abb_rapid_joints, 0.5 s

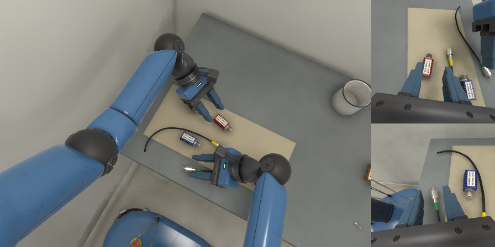R joints -14 6 82 50 -91 86, 409 41 54, -23 73 -65, 95 30 0, 38. L joints 1 29 54 44 -95 76, 567 71 75, -16 -69 -70, -98 22 1, 38. Torso joints 762. Base. Camera 268 3 871, 27 14 -95, 48 -88 0
T_ROB_R: MoveAbsJ [-13.9,5.9,82.1,49.6,-91.5,86.3], vmax, fine, tool0;
T_ROB_R: g_MoveTo 37.5;
T_ROB_L: MoveAbsJ [1.2,29.4,54.2,43.8,-95.4,75.8], vmax, fine, tool0;
T_ROB_L: g_MoveTo 38.2;
Set_torso [762.3];
Set_base [0.0,0.0,0.0];

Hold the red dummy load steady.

T_ROB_R: MoveAbsJ [-13.5,6.0,82.9,49.7,-92.5,86.8], vmax, fine, tool0;
T_ROB_L: MoveAbsJ [0.3,33.1,46.4,43.3,-92.4,72.7], vmax, fine, tool0;
Set_base [0.0,-0.1,0.0];
